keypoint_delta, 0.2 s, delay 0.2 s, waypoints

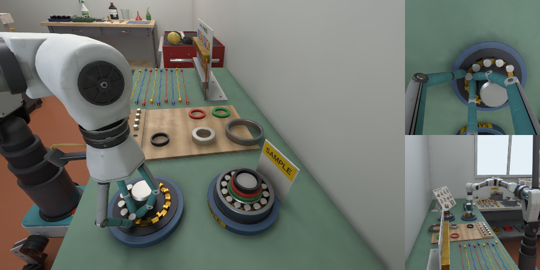R -129 369 212, 0 100 0, 35 0 94, 10, tips 0 -21 200, 6 3 200, -5 3 200. Base. Camera 1270, 2 60 80, 100 -3 0

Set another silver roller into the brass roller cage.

R501499500495500488504500511t500493500i503503500m495503500
